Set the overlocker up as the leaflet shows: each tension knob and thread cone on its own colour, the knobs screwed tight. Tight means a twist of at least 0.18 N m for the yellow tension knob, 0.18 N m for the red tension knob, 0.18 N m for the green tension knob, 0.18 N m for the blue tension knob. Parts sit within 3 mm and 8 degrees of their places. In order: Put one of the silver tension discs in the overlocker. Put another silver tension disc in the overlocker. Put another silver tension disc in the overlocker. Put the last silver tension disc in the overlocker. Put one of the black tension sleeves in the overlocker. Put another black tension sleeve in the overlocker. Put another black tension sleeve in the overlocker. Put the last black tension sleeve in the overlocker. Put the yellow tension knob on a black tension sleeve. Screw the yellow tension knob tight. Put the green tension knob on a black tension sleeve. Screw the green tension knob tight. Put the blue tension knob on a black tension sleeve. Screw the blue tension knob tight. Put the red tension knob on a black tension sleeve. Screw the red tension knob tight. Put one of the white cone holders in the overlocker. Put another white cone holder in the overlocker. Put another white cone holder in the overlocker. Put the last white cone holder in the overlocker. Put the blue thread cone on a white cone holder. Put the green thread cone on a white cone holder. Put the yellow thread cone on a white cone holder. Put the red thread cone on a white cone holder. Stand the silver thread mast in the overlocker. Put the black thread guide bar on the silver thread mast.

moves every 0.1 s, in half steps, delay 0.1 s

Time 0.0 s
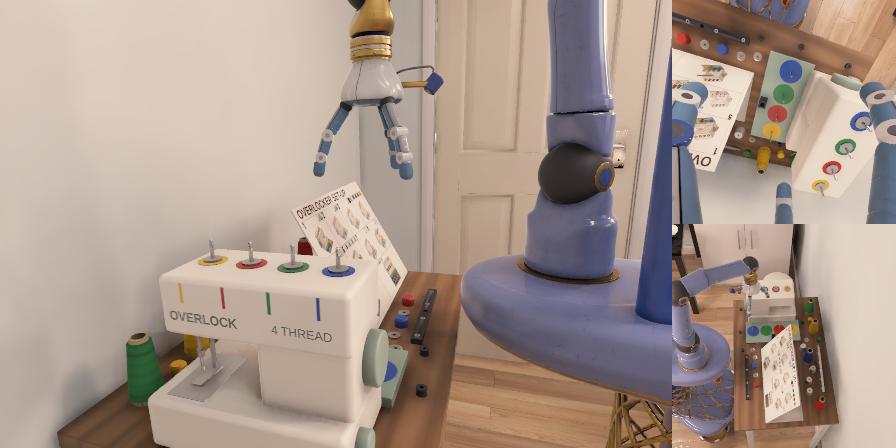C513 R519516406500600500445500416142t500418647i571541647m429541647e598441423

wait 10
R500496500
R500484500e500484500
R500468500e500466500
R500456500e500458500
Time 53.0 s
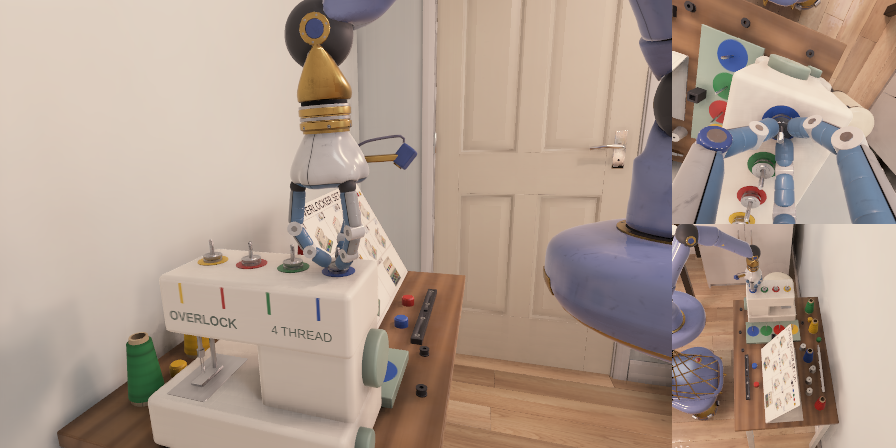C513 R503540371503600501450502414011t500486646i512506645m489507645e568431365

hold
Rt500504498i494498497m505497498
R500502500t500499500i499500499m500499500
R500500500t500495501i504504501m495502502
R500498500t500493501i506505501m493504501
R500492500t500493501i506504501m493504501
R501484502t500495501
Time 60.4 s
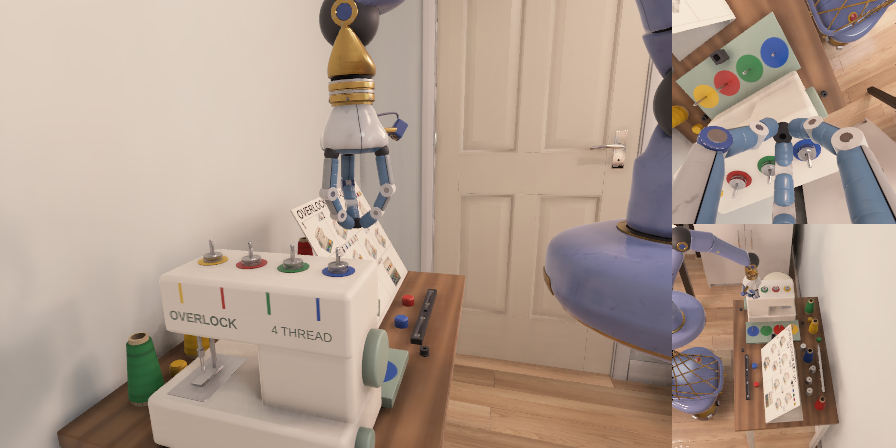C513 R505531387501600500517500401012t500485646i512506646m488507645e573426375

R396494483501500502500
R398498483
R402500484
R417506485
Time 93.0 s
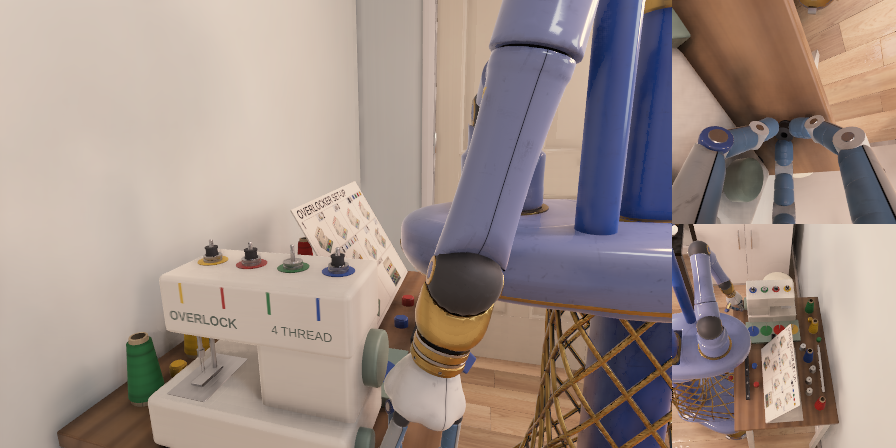C513 R522601355475596509523515404013t500486646i513507646m487507646e562463359

R517498494
R513498496
R508500497
R504500499
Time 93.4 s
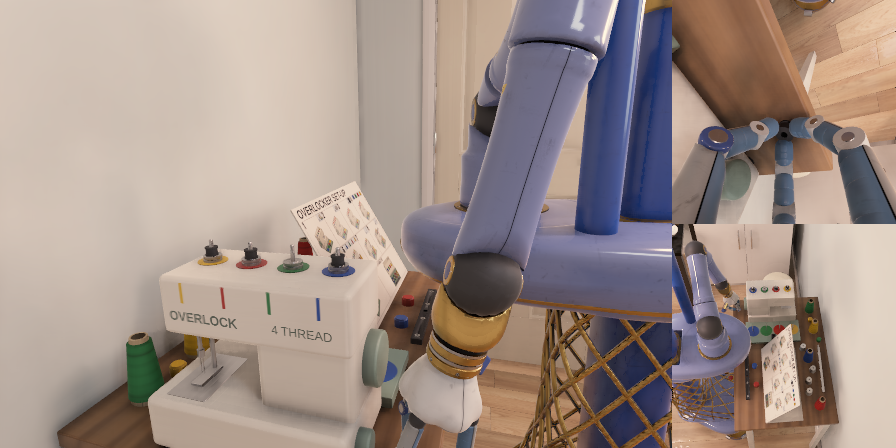C513 R526601354475596509523515404013t500486646i513507646m487507646e564463358

hold
hold
Rt500505498i494497497m506497497
Rt500502499i498499499m502499499
R500498500t500499500i501500500m499500500
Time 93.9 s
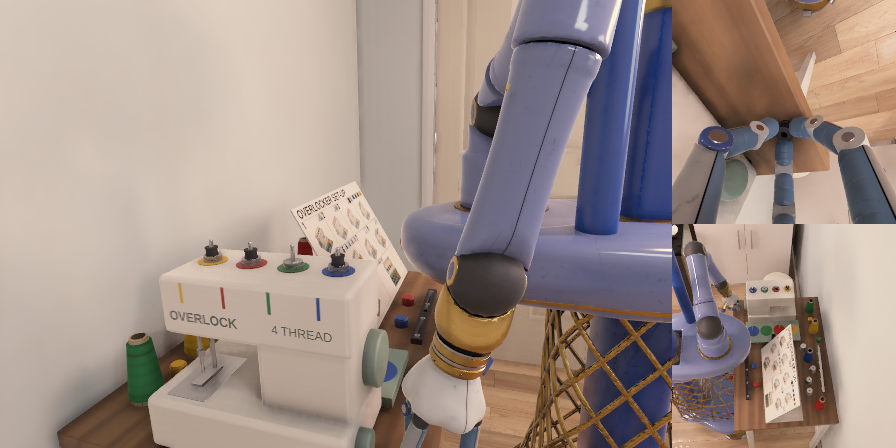C513 R526601354475597509523515404013t500486646i513507646m487507647e564463358

Rt500498500i501501500m499500500
Rt500498500i502501500m499501500
Rt500498500i502501500m498501500
Rt500497500i503502500m497502500
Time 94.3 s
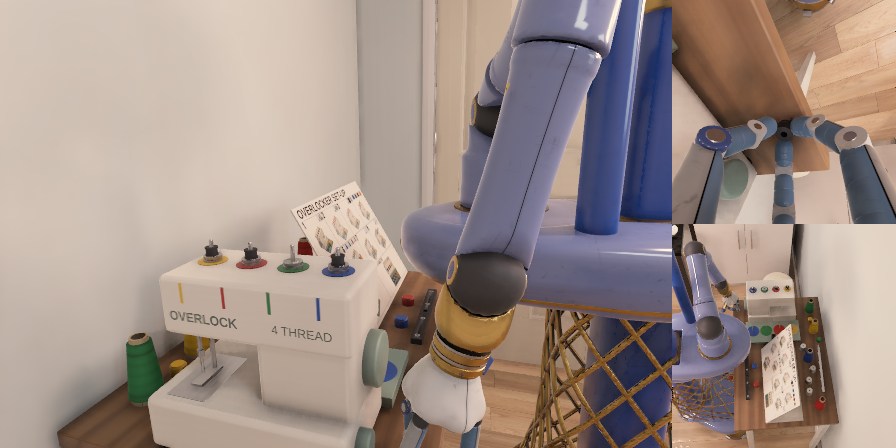C513 R526601354475597509523515404017t500483647i515508646m486508647e564463358

Rt500497500m497502500
Rt500497500
Ri501501501m498501500
hold
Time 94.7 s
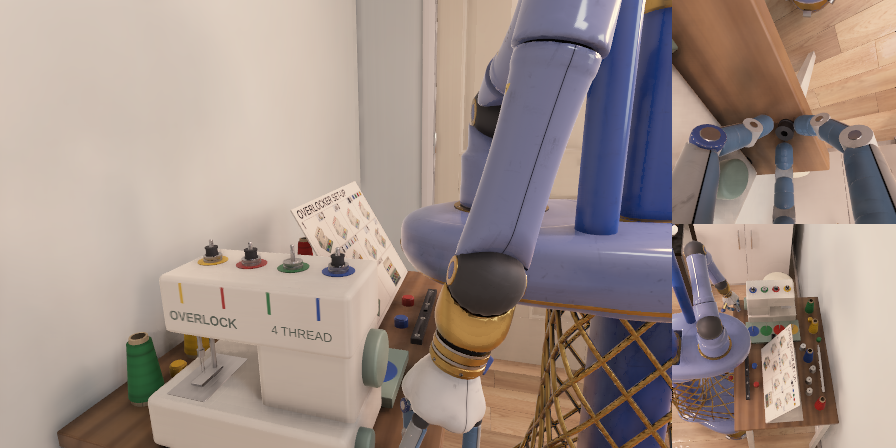C513 R526601354475597509523515404025t500479647i517510646m482511647e564463358

R498498501
R498498501499500498500i501501500
R500500500497500491500
R500502500494500483500
R496502501492500482500
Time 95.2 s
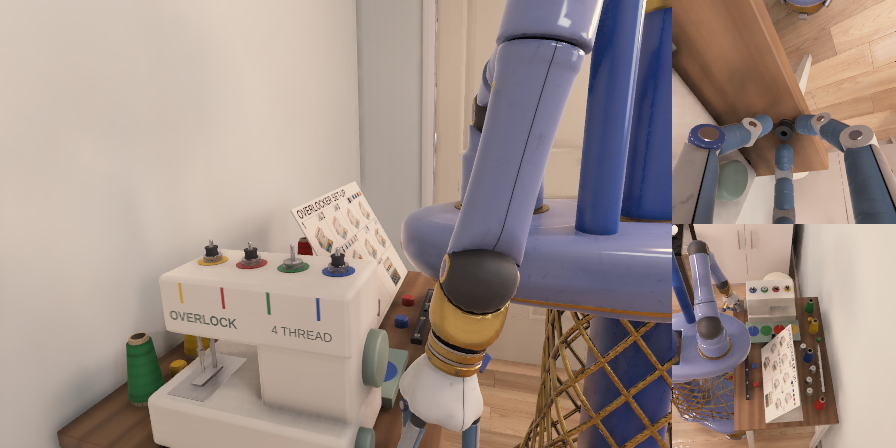C513 R526601353482598507524511404026t500479647i518511646m482511647e556461361

R496502501492500482500
R498504501494500481500
R498502501494500481500
R498502501495500485500
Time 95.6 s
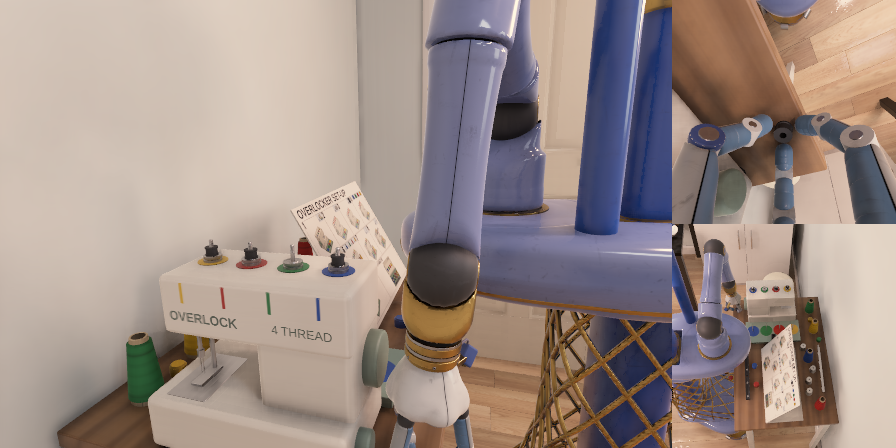C513 R526602353495600502525503403026t500479647i518511646m482511647e540460369

R496502501494500489500
R498500501
hold
hold
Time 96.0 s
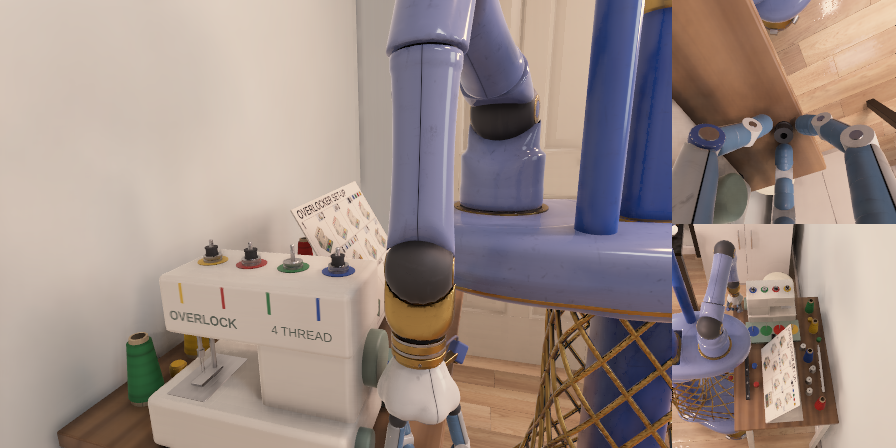C513 R525602353500600500525500403026t500479647i518511646m482511647e535460372

Rt500503500i499499500m502499500
Rt500505500i497498500m504498500
Rt500505500
Rt500505500i496498500m504497500
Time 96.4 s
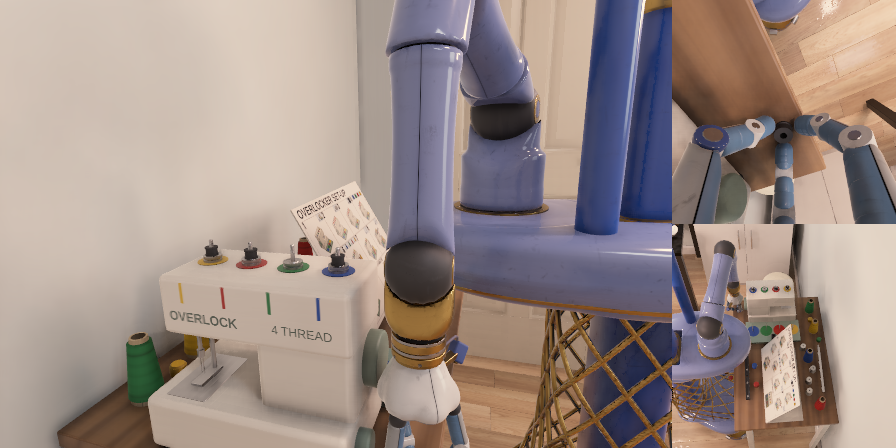C513 R525602353500600500525500403019t500483647i516509646m485509647e535460372

Rt500505500i496498500m504497500
Rt500505500i496498500m504497500
Rt500502499i498499499m503499499
Rt500505497i493496496m508496496
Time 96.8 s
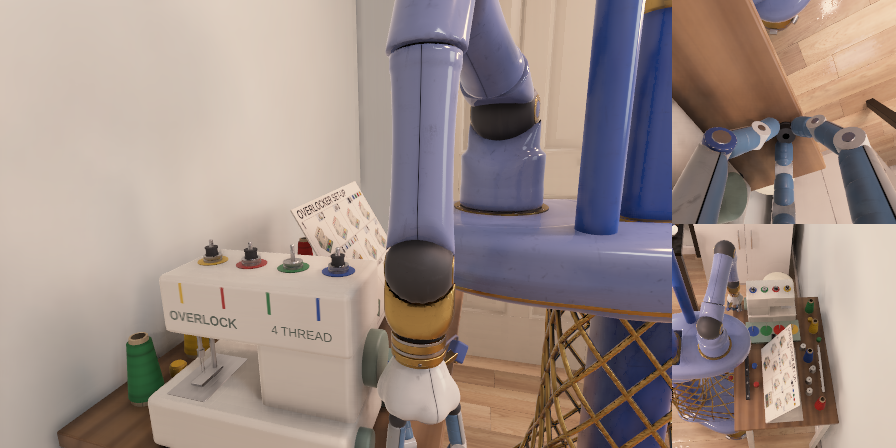C513 R525602353500600500525500403014t500487647i514509647m487508647e535460372

Rt500509495i488493493m513493492
Rt500510494i487492492m514492491
Rm513493492
Rt500509495
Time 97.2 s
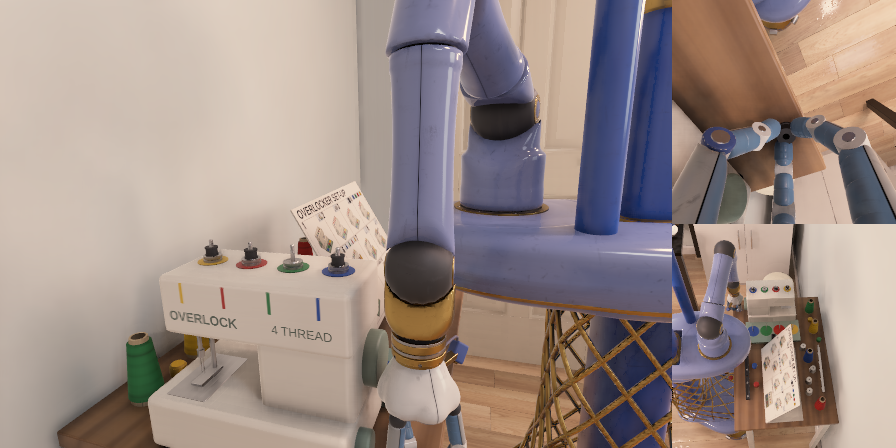C513 R525602353500600500525500403011t500488646i513508646m488506646e535460372

hold
hold
R500492500
R504486499
R509478497
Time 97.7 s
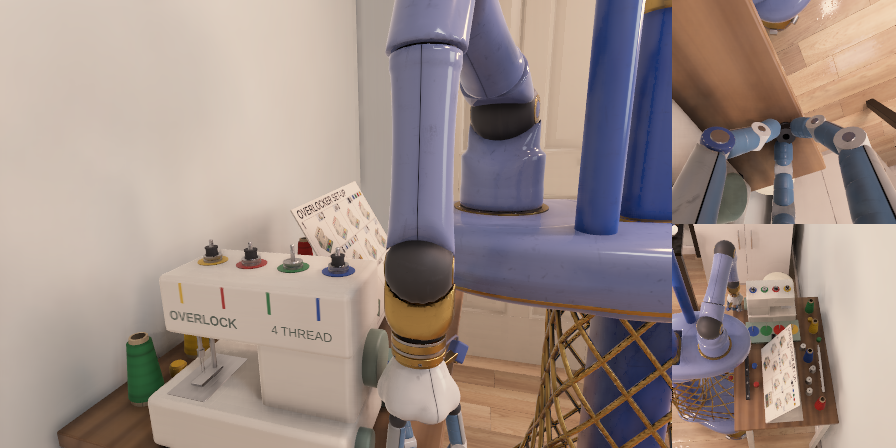C513 R525601353500600500525500403011t500488646i513508646m488506646e535459373

R515470495
R511458496
R504444501
R499426503t500509496i487492493m513495494
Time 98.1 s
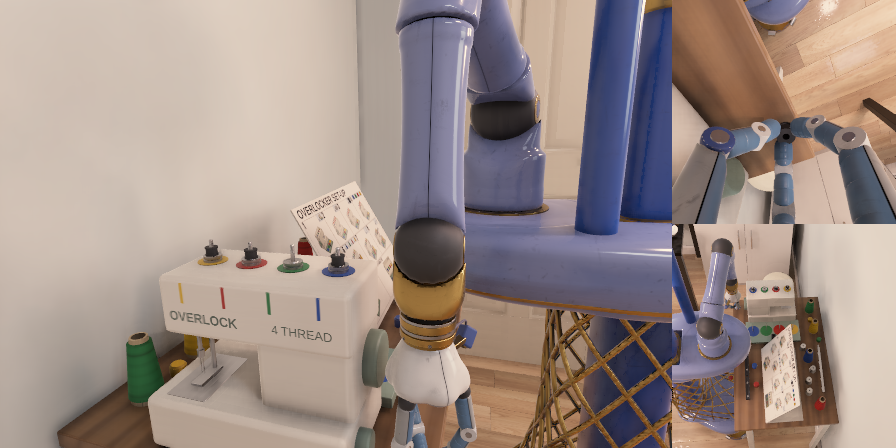C513 R528593352499600500525500403011t500488646i513508646m488506646e538451376

R497410503
R495402504
R491398505
R488400508
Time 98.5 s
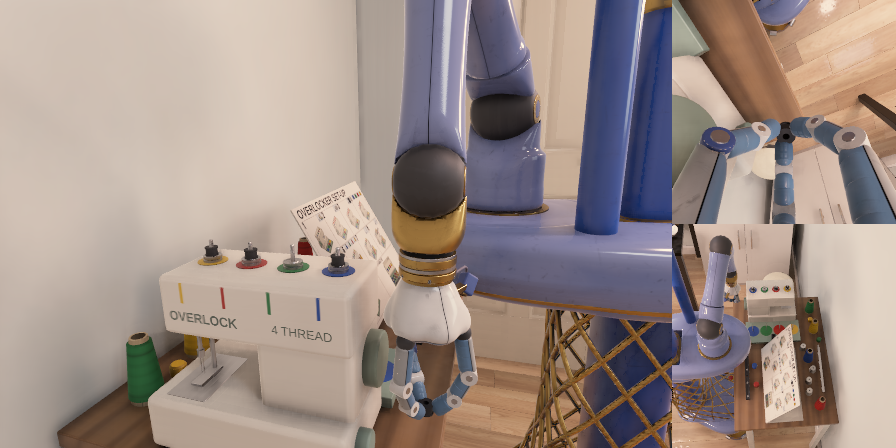C513 R527573353499600499525499403012t500487646i513508646m488507646e543435389

R486402509
R483402512
R477402514e534456558
R470406518
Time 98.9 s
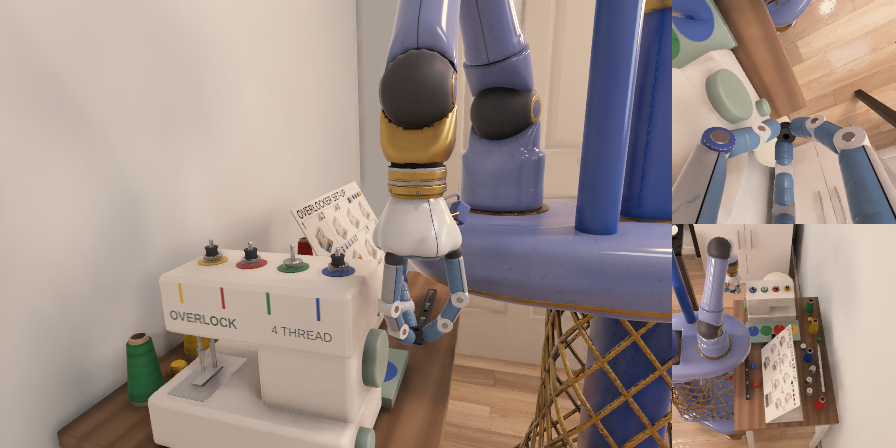C513 R524551355499600499525499403012t500488646i513508646m488507646e549424403

R461410523
R448422534
R433438541
R423458549
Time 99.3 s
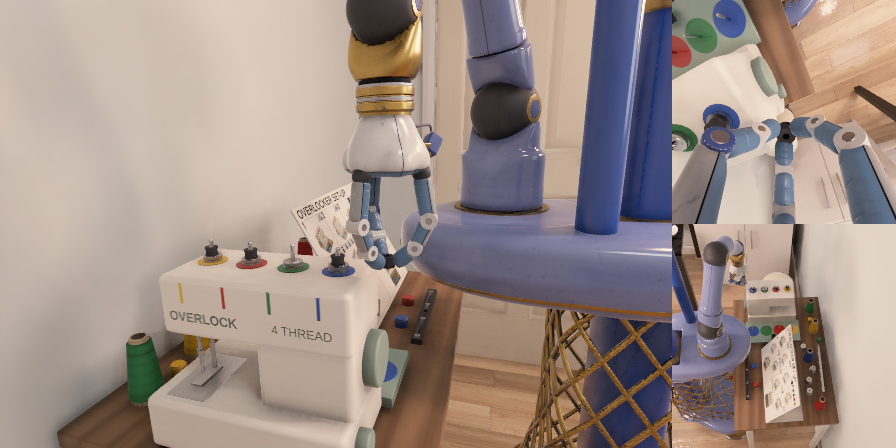C513 R514533362499600499525499403012t500488646i513508646m488507646e553419414

R418476552
R418490550
R423500549
R441514538
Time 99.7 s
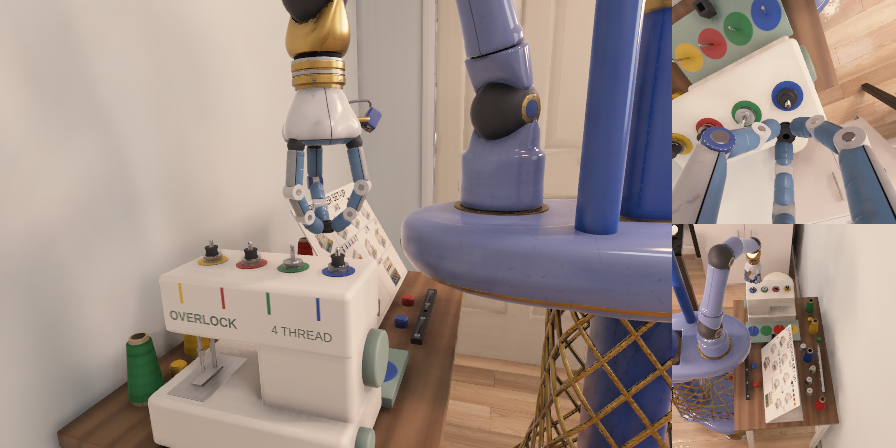C513 R496528372500600499525499403012t500488646i513508646m488507646e547421417

R461522528
R479516513
hold
hold
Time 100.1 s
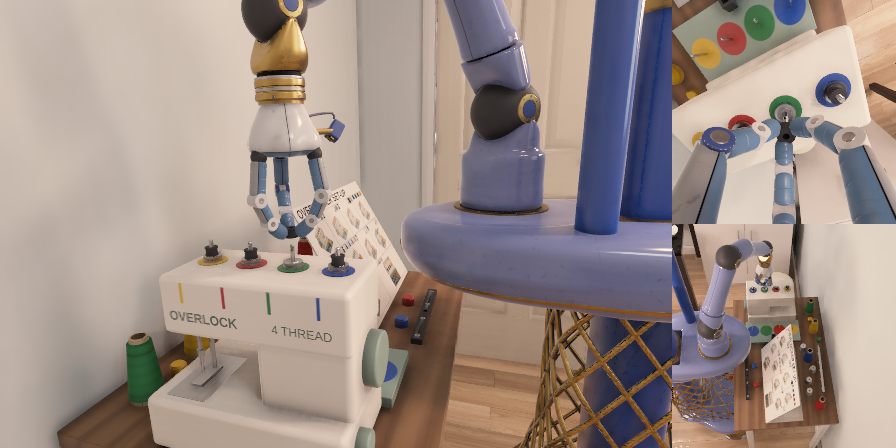C513 R489532377500600500525500403012t500488646i513508646m488507646e543422417

hold
R500500500
R502502499
R504506499
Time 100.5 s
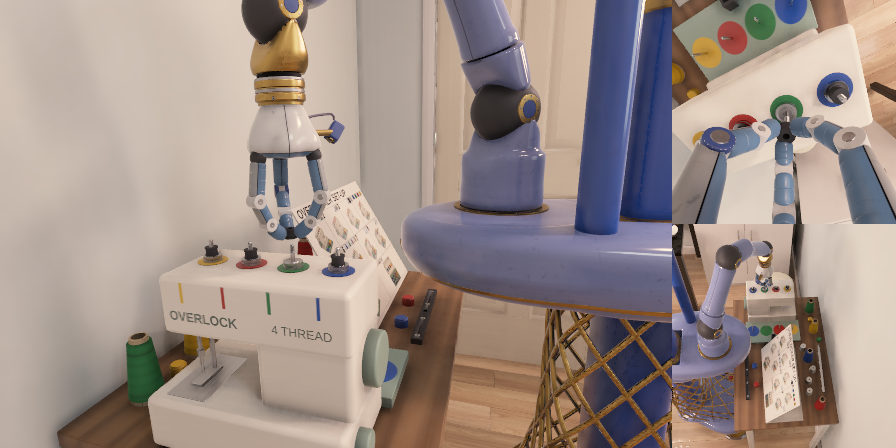C513 R489532377500600500525500403012t500488646i513508646m488507646e543422417

R504508499
R503510501
R501510502
R498510501
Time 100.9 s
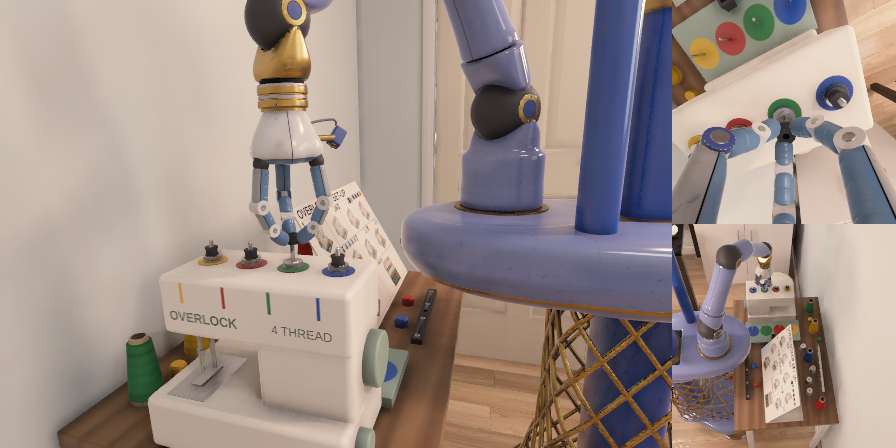C513 R490534377500600500525500403012t500488646i513508646m488507646e543423417

R500512500
R500512500
R500510500
R500510500
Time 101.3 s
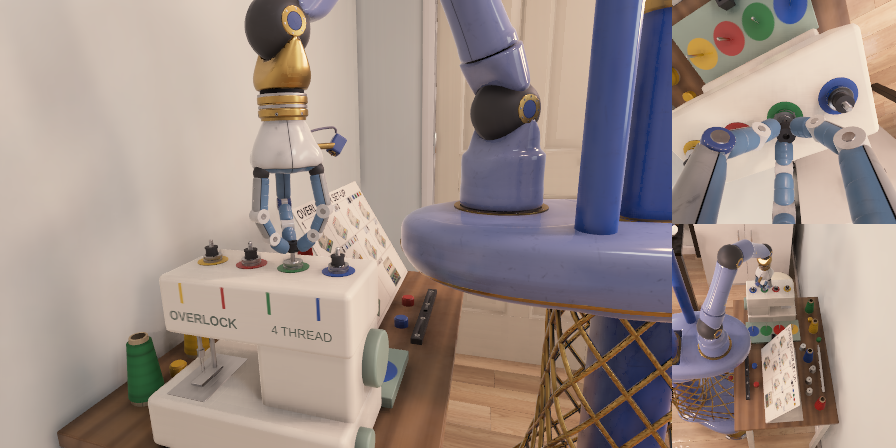C513 R490537377500600500525500403012t500487646i513508646m488507646e541424416

R500510500
R500510500
R500512500
R500512500
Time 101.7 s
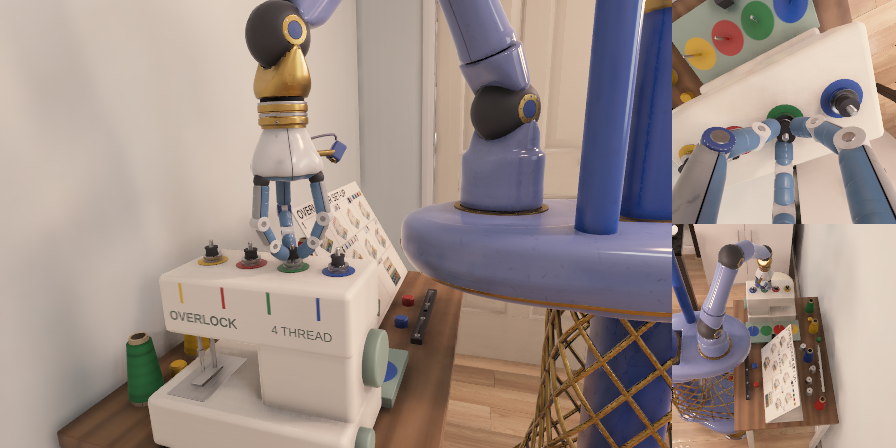C513 R489539377500600500525500403012t500487646i513508646m488507646e540425415

hold
hold
Rt501507497i489494494m510497495
R501500502t500502499i496498498m503499498
R501498502t500499500i501500500m499500500
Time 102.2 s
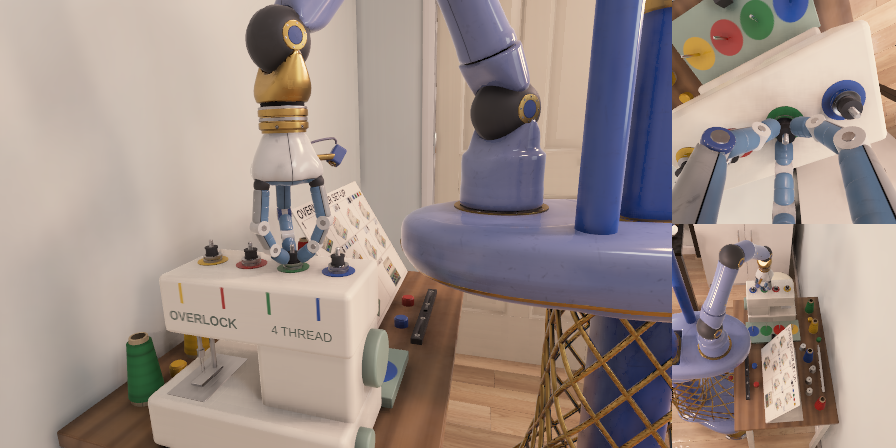C513 R489540377500600500525500403012t500487646i514507646m488507646e540425415

R500496500t500499500i501500500m499500500
R500492500t500498500i502501500m499501500
R500484500t500498500m498501500
R495466504500506500500t500494500i505503500m495503500
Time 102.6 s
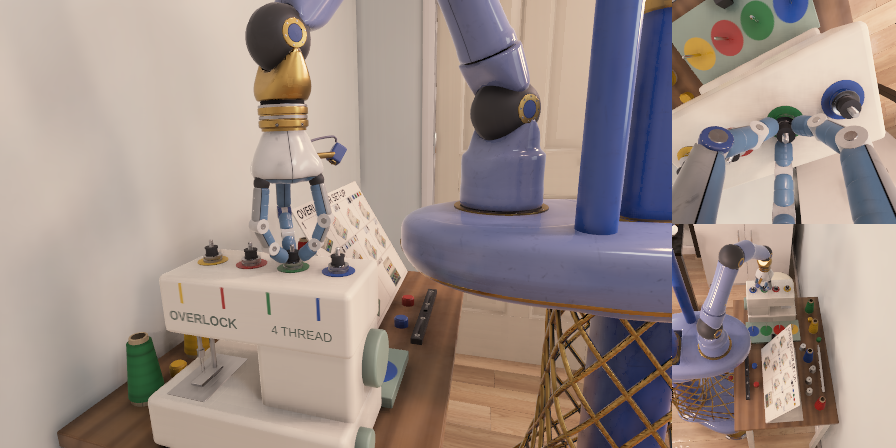C513 R489538377500600500525500403017t500485646i516509646m486508646e541424416

R486448509500512500500t500490500i507505500m492505500
R465440522500522500500i505504500
R442444536499534498500i503502500
R425464548499538498500t500498500
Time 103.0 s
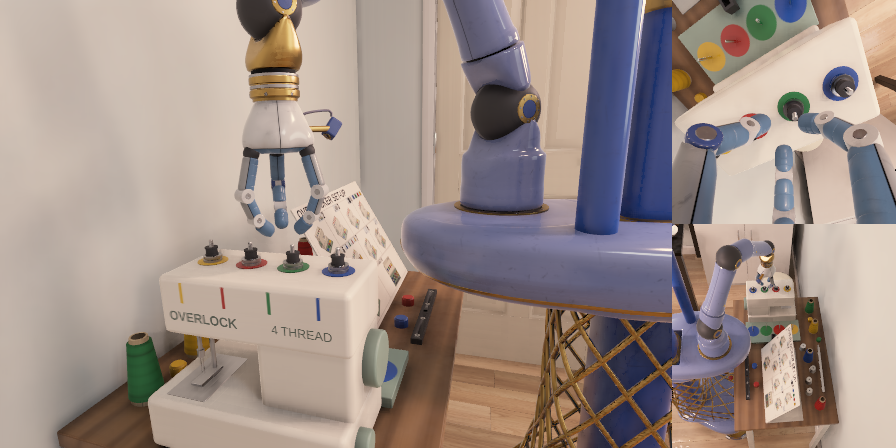C513 R484527381499600499512500401033t500475646i522513646m479512646e543422419

R414486554500538500500m499501500
R411502555502538499500e453528497
R409512557503540501500
R413522554501540502500
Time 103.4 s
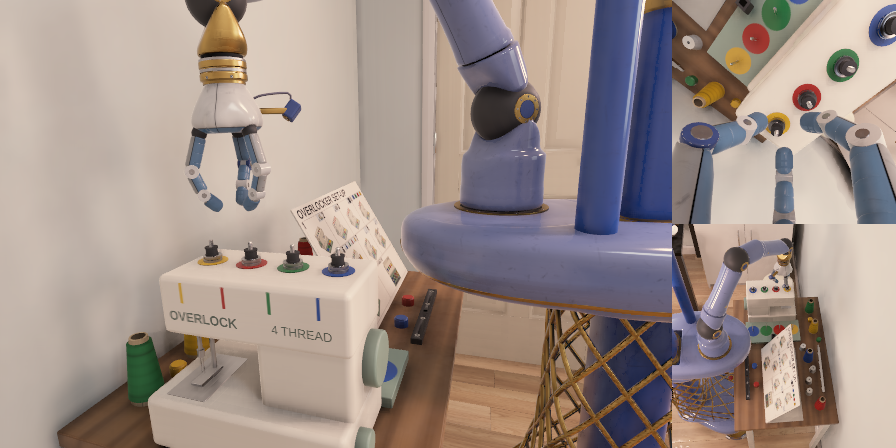C513 R465525392501600500483500401035t500474646i522513646m478513646e532428419

R414528554501540502500
R416538553501540502500
R423550549499538503500
R428562545499538503500
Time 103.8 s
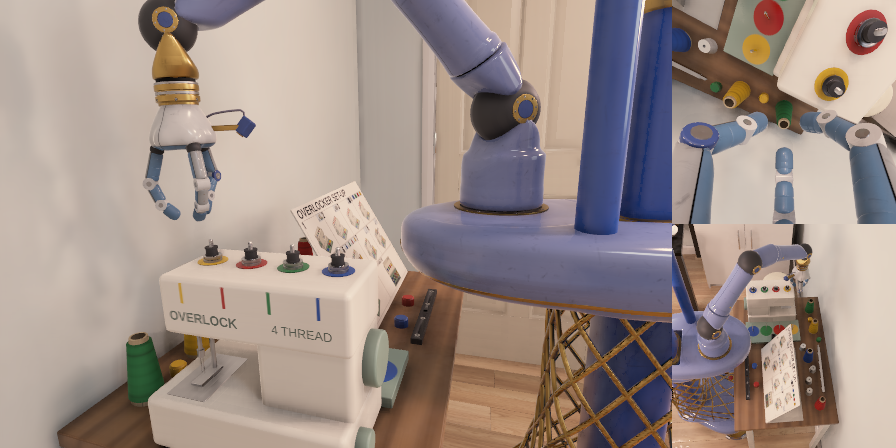C513 R449530403501600500457501410036t500474646i522513646m478513646e522437420

R435574540501538502500
R447586532501534502500
R459594524501528502500
R473598515501516502500
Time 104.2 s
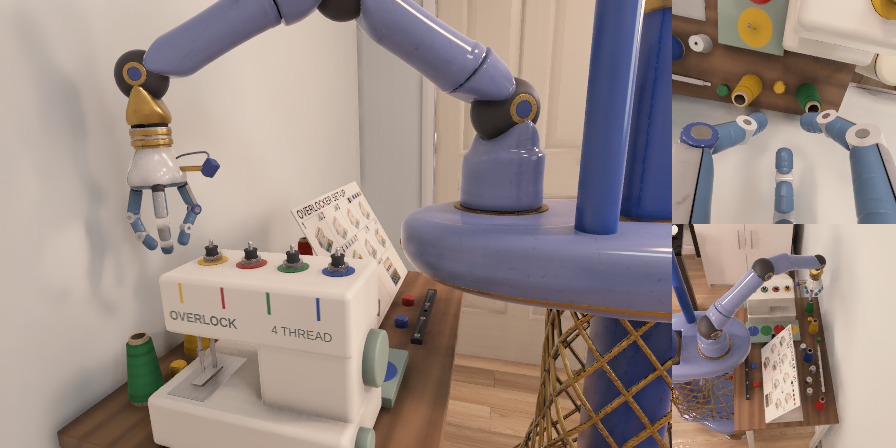C513 R435546411501600500434501425036t500474646i522513646m478513646e509452421

R484604508
R492606503
R498608501
R501606497
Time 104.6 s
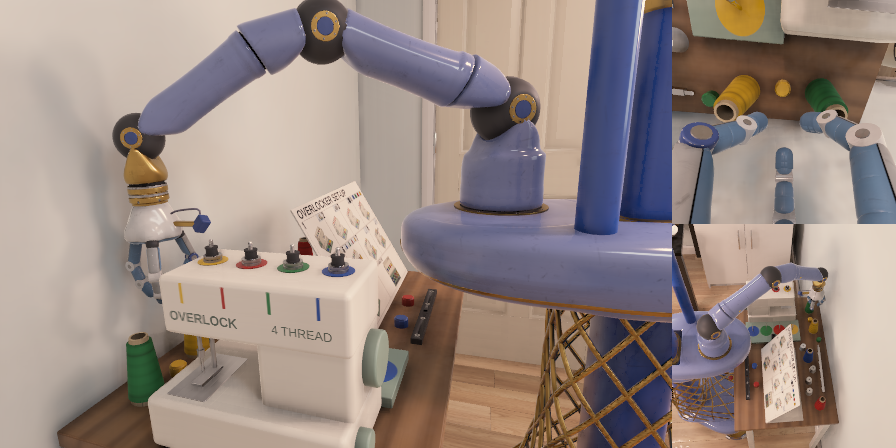C513 R430571414501600500429501430036t500474646i522513646m478513646e500471421

R501598497
R501582497
R502562499499500503500
R502534499
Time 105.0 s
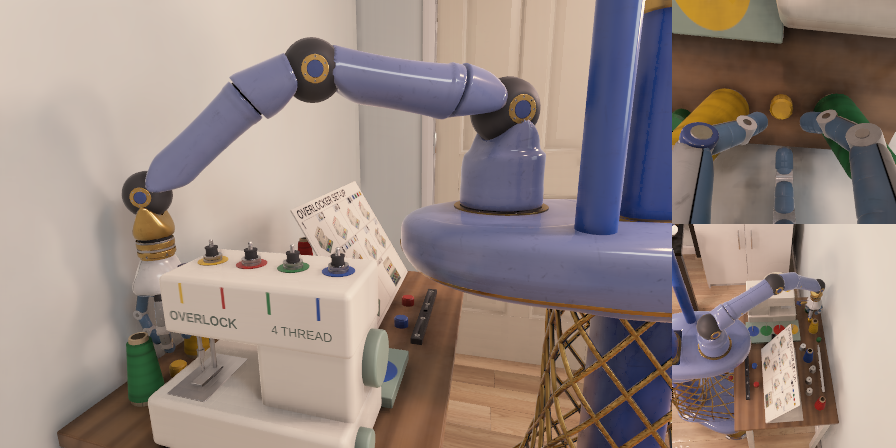C513 R431589414501600500429501430036t500474646i522513646m478513646e497481421

hold
hold
hold
R503510503e499506496
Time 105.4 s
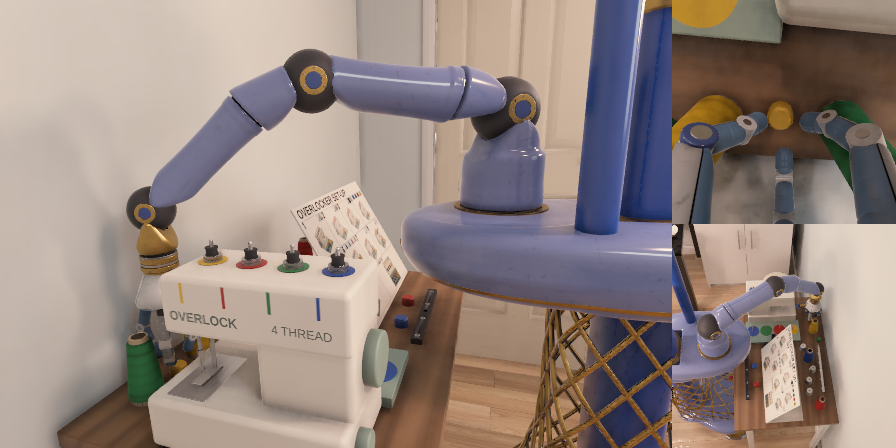C513 R431594414500600500429500430036t500474646i522513646m478513646e496483421

R504522505e501512496
R504528505
R501528502
R500524500
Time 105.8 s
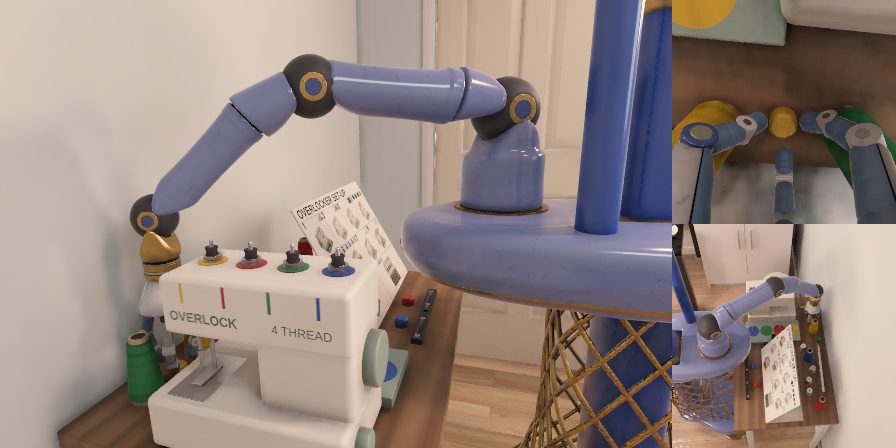C513 R431599415500600500429500430036t500474646i522513646m478513646e496488421

R500518500
R500510500
hold
hold
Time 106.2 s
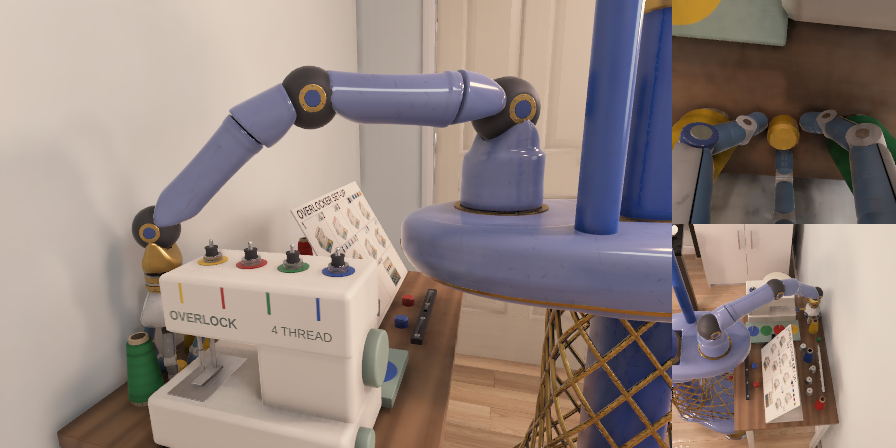C513 R431602415500600500429500430036t500474646i522513646m478513646e496490421

Rt500503500i498499500m502499500
Rt500505500i496498500m503498500
Rm503498500
Rt500505500i496498500m504498500
Rt500505500i496498500m504498500
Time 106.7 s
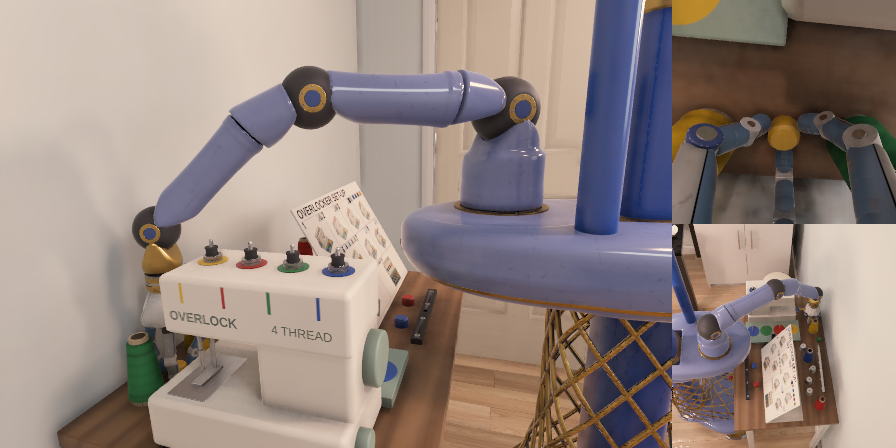C513 R431602415500600500429500430028t500479647i519511646m481511646e496490421

Rt500499500i501500500m504498500
Rt500504498i494496497m505496497
Rt500509495i488493494m511493494
Rt500514493i483491491m515491491
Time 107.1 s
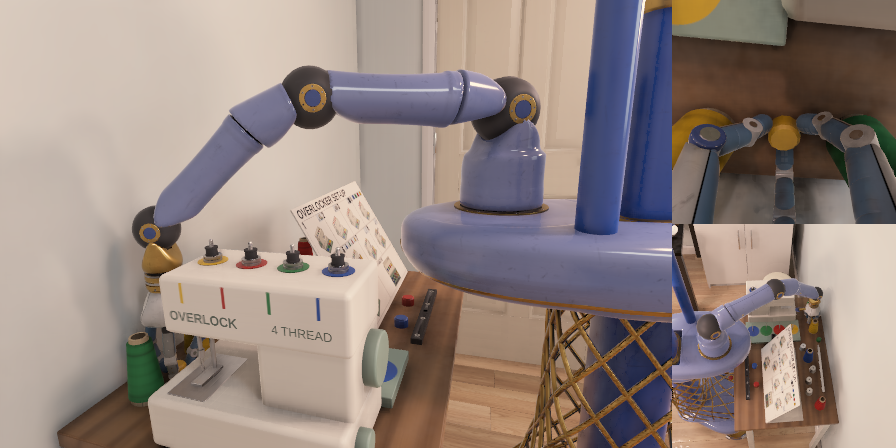C513 R431602415500600500429500430025t500480647i518510646m483510646e496490421

Rm514492492
Rt500513495i485491492
Rt500512495
Ri486490492m513491493
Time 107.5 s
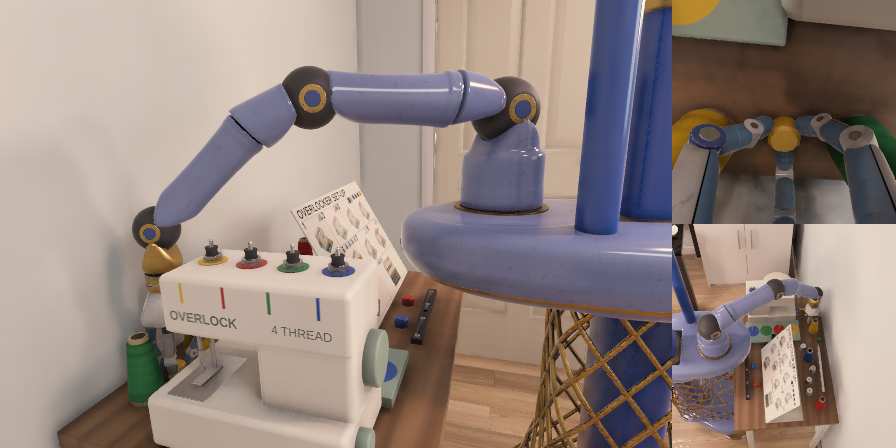C513 R431602415500600500429500430023t500481646i517510646m483510646e496490421

R500498500
R500492500
R502482499
R502462499
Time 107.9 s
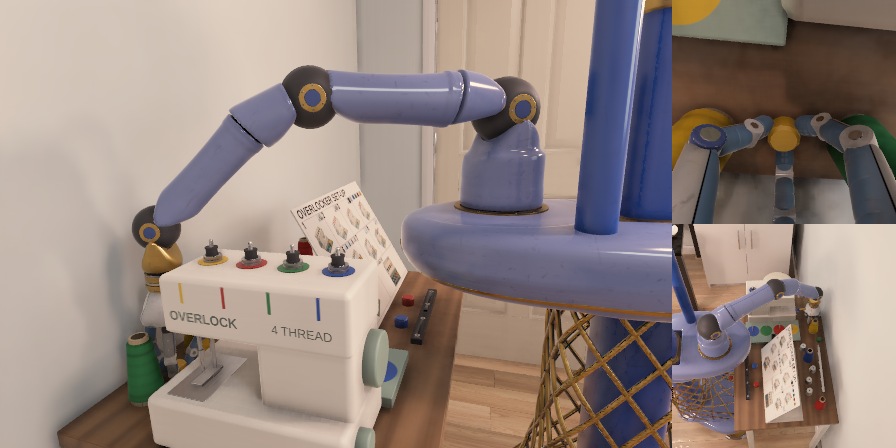C513 R431601415500600500429500430023t500481646i517510646m483510646e496488421

R500440500
R500416500
R500402500
R502394499
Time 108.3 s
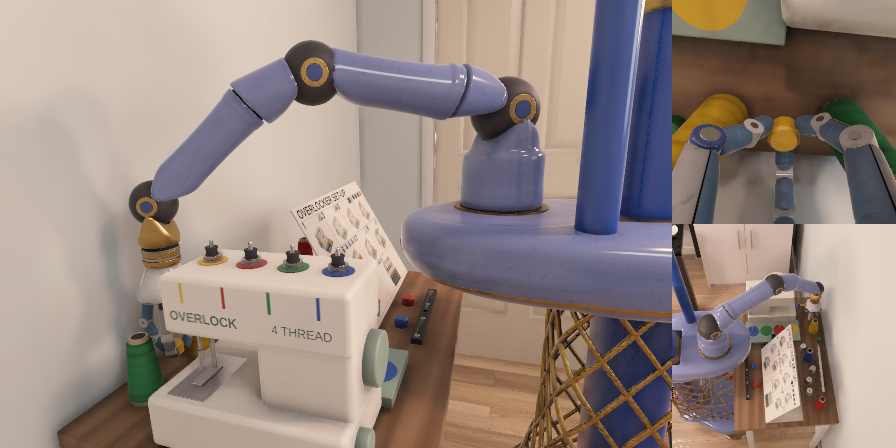C513 R431589415500600500429500430023t500481646i517510646m483510646e498478421

R504390499500498500500
R507392496502492499500
R510402492501482497500
R510420491499464498500
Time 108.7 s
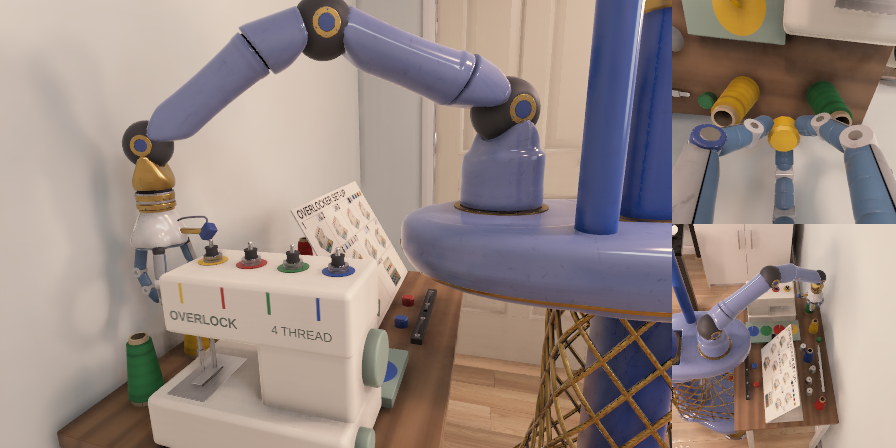C513 R432563414499600500432499427023t500481646i517510646m483510646e505459422

R510440491499448498500
R511452490501442497500
R515456487501442497500
R516458484500442500500
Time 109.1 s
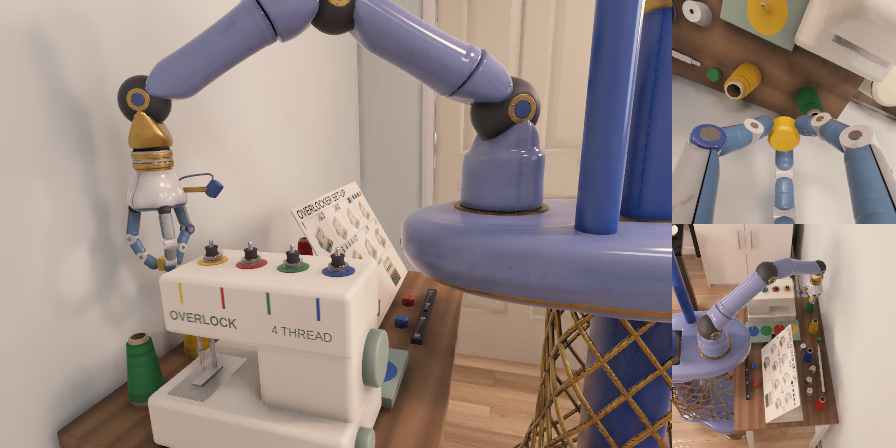C513 R435550412500600500465500407023t500481646i517510646m483510646e508452424

R518460484500442500500e519472500
R522464482499442498500
R523464480499442498500
R524466477500442500500
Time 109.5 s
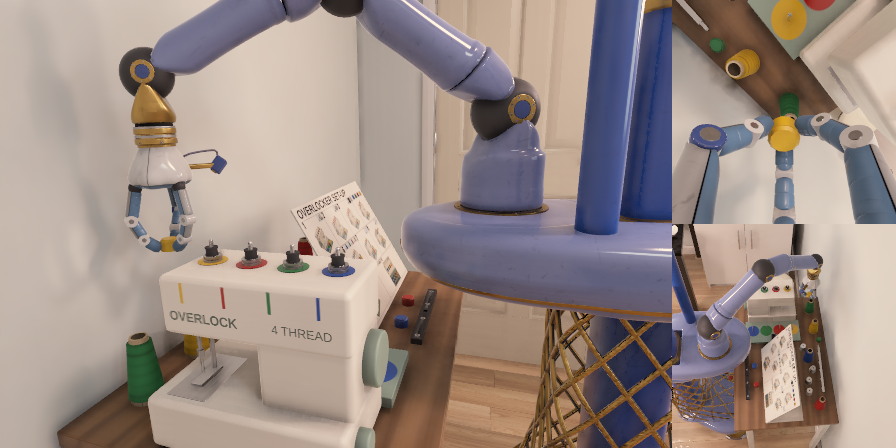C513 R439541408500600500509500400023t500481646i517510646m483510646e513445425

R526470477502444499500
R527474474501444497500
R530476471499442498500
R530478471500442500500
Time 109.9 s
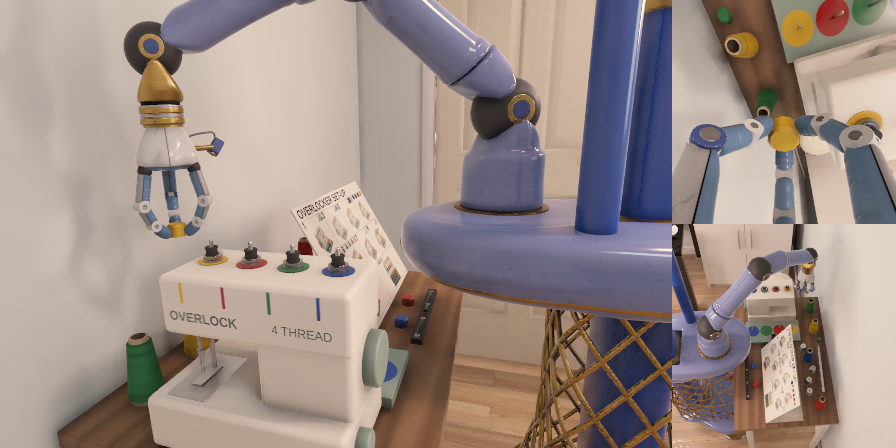C513 R445535402500600500550500414023t500481646i517510646m483510646e517440426

R533482472500442500500t500513494i487489492m513490493
R532484470499444498500
R530484471499444498500
R532488470499442498500
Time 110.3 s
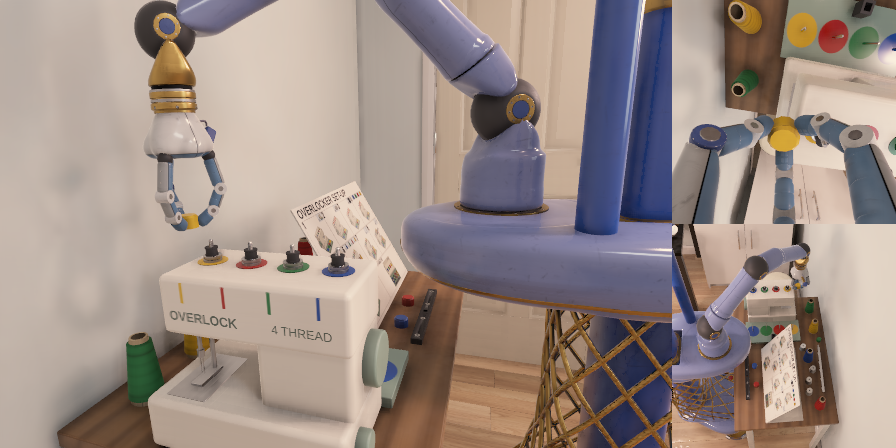C513 R452531396500600500582500443023t500481646i517510646m483510646e521436427

R534492470500442500500
R532502470500446500500
R527514474499454498500
R516512484499474498500
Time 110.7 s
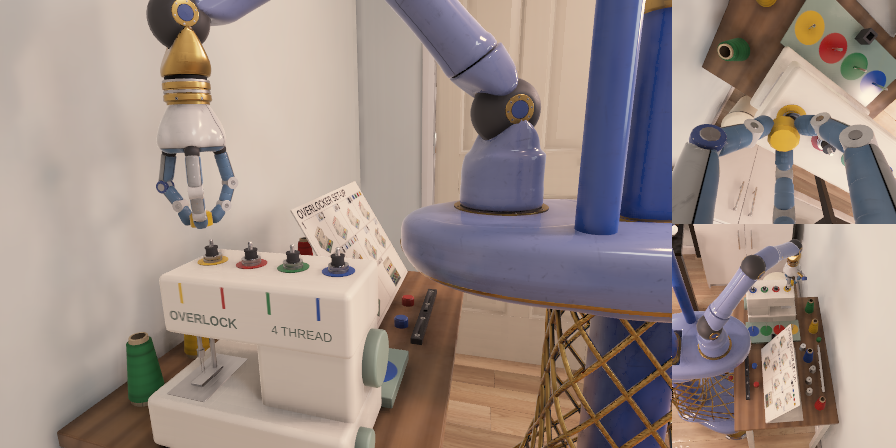C513 R459531389500600500599500483023t500481646i517510646m483510646e523434427

R505504496500490500500
R502498499500498500500
hold
R500500500
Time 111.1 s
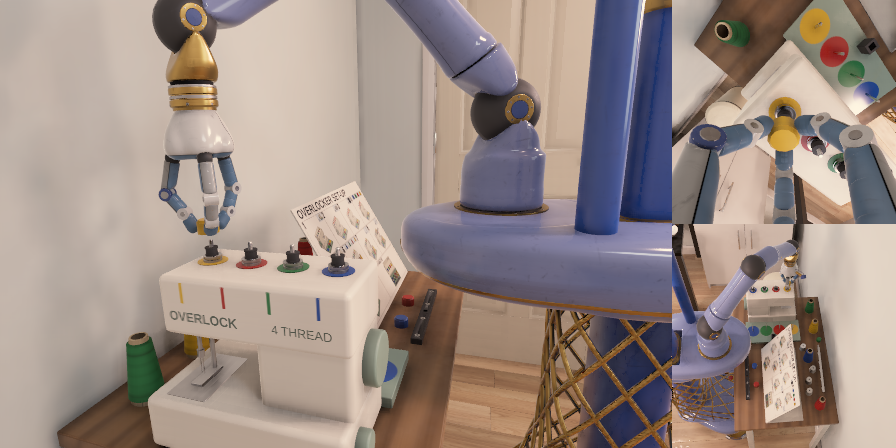C513 R460532388500600500600500491023t500481646i517510646m483510646e523434427

R502504499
R504506499
R504508499
R502508499
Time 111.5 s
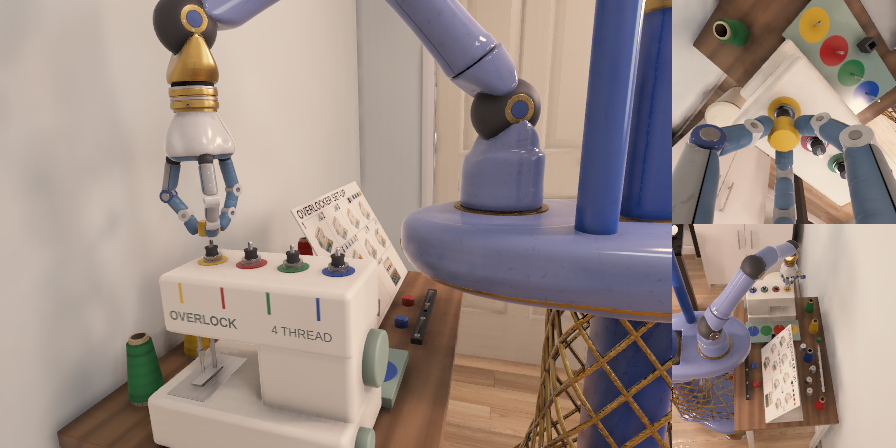C513 R461533388500600500600500491023t500481646i517510646m483510646e523434427

R500510500500498500500
R500510500
R500510500
R501510502
